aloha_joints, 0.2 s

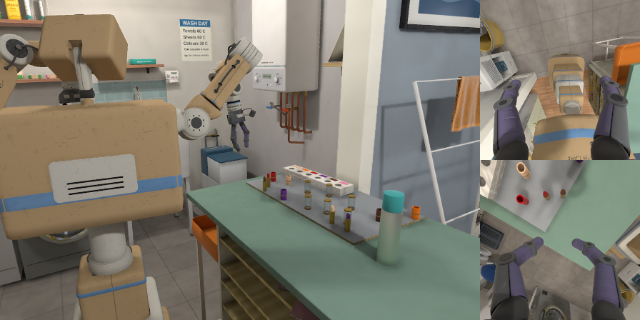R joints -12 136 2 106 -73 36 -13, 273 -532 183, -13 -12 -98, -62 78 -1, 47, tips 0 -36 146, 0 28 147. L joints 144 -12 -128 64 -74 67 -113, 404 69 285, 0 0 -100, 0 -100 0, 126, tips 0 75 146, 0 -74 147. Torso joints 479. Base. Camera -961 -63 501, 90 -34 -27, -36 -93 -2
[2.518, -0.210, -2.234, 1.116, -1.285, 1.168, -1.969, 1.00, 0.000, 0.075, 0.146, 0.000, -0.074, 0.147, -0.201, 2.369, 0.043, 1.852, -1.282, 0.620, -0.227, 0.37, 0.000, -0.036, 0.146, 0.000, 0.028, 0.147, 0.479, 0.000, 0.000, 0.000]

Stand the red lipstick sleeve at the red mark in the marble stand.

[2.518, -0.210, -2.235, 1.116, -1.285, 1.168, -1.970, 1.00, 0.000, 0.075, 0.146, 0.000, -0.074, 0.147, -0.237, 2.346, -0.076, 1.751, -1.245, 0.549, -0.483, 0.32, 0.000, -0.035, 0.146, 0.000, 0.025, 0.147, 0.479, 0.000, 0.000, 0.000]
